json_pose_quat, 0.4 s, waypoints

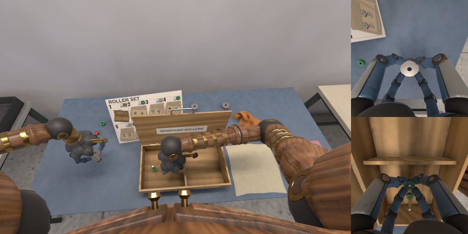R 308 0 87, 0 0 -100, -71 71 0, 26, tips 0 -23 178, 22 0 179, 0 23 179, -22 0 179. L 380 400 147, 0 0 -100, -70 -71 0, 47, tips 0 34 179, 33 0 179, 0 -33 178, -33 1 180. Base. Camera 103 -2 924, 52 -4 -86, -7 -100 0
{"right": {"position": [0.308, 0.000, 0.087], "rotation": [0.000, -0.382, 0.924, 0.000], "gripper": 0.026, "thumb": [0.000, -0.023, 0.178], "index": [0.022, 0.000, 0.179], "middle": [0.000, 0.023, 0.179], "ring": [-0.022, 0.000, 0.179]}, "left": {"position": [0.380, 0.400, 0.147], "rotation": [0.000, -0.925, 0.381, 0.001], "gripper": 0.047, "thumb": [0.000, 0.034, 0.179], "index": [0.033, 0.000, 0.179], "middle": [0.000, -0.033, 0.178], "ring": [-0.033, 0.001, 0.180]}, "base": [0.000, 0.000, 0.000]}

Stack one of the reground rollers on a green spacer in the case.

{"right": {"position": [0.308, 0.001, 0.081], "rotation": [0.001, -0.382, 0.924, -0.001], "gripper": 0.011, "thumb": [0.000, -0.012, 0.173], "index": [0.005, -0.001, 0.170], "middle": [0.001, 0.006, 0.170], "ring": [-0.006, 0.001, 0.170]}, "left": {"position": [0.380, 0.400, 0.148], "gripper": 0.033, "thumb": [0.000, 0.021, 0.173], "index": [0.014, 0.003, 0.171], "middle": [0.000, -0.017, 0.171], "ring": [-0.013, 0.003, 0.171]}}
